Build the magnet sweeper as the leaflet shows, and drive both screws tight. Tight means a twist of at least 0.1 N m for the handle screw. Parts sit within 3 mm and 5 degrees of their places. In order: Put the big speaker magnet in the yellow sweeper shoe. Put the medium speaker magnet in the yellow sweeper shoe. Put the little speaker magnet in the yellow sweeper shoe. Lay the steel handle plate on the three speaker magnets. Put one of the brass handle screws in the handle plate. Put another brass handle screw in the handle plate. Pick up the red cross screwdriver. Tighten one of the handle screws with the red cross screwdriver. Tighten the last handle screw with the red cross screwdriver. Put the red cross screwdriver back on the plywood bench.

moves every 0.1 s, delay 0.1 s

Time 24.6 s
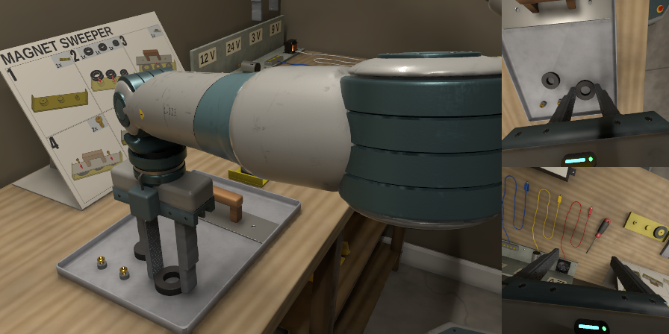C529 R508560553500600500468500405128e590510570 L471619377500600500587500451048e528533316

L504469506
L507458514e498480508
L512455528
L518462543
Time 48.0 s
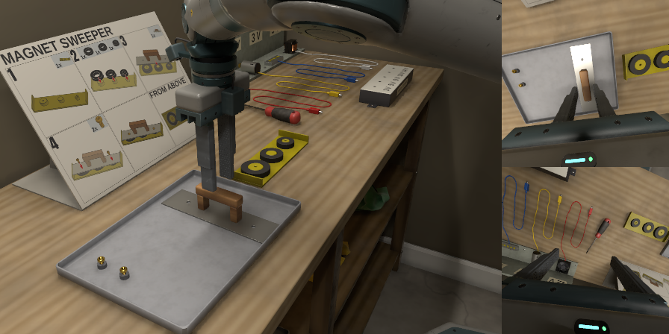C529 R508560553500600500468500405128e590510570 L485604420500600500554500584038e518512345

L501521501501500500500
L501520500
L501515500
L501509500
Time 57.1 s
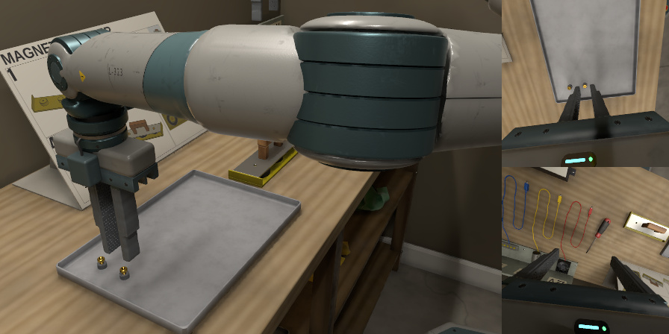C529 R508560552500600500468500405128e590510570 L454609381501600501587500452025e521530328

hold
L501500501
hold
hold
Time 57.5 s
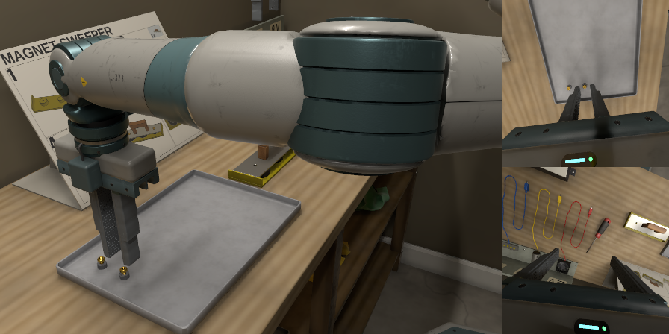C529 R508560552500600500468500405128e590510570 L454611381500600501587500452025e521531328

hold
hold
hold
L502498501
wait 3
L500501501
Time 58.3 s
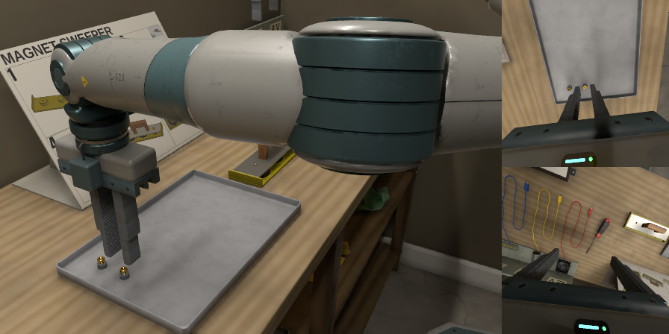C529 R508560553500600500468500405128e590510570 L454611381500600501587500452025e521531328

L500505500
L500512500499501501500
L501517500
L501517500
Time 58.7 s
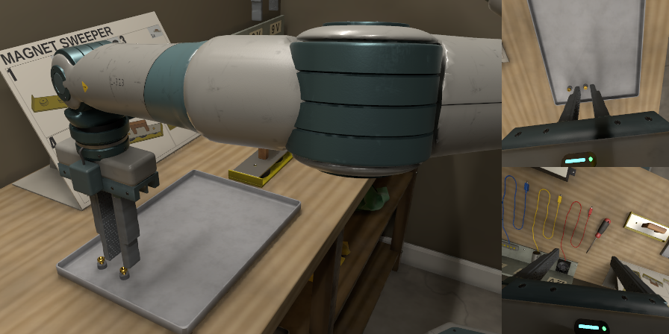C529 R508560553500600500468500405128e590510570 L454614381500600500587500451025e520533328

L501512500500500500500
hold
hold
hold
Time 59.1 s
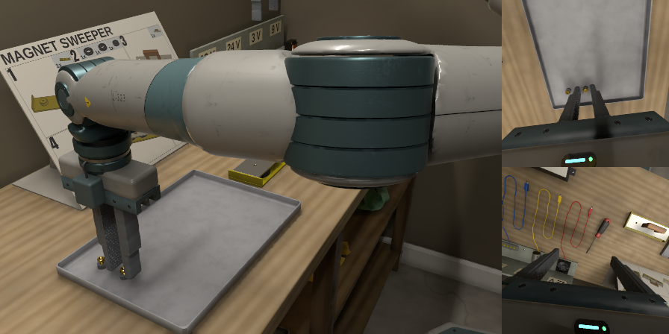C529 R508560552500600500468500405128e590510570 L453617381500600500587500451025e520534328

hold
L501499500500500500475
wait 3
L502495500
L502489500e499493504
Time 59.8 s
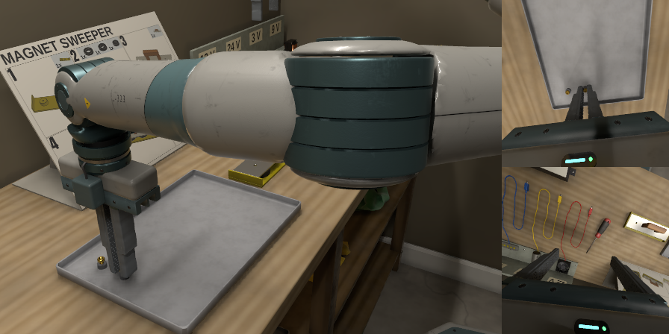C529 R508560553500600500468500405128e590510570 L453617381500600500587500451010e520534328

L503474503
L505456508
L512447519
L520449532e499474513
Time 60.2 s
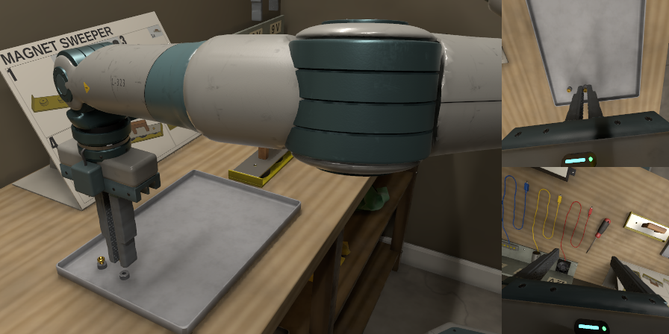C529 R508560552500600500468500405128e590510570 L454611382500600500587500451010e520531328

L530462547e496477519
L537476561e492481526
L542489569e488487533
L544495573e487489537
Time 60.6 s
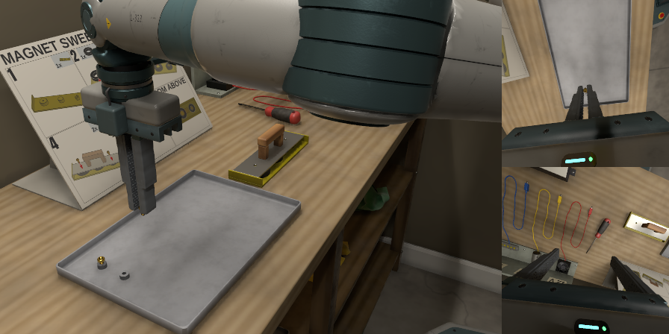C529 R508560552500600500468500405128e590510570 L462597395499600500587501451010e520523332

L546498574e487490540
L546498575e486491546
L546499575e487491550
L546499575e488492555
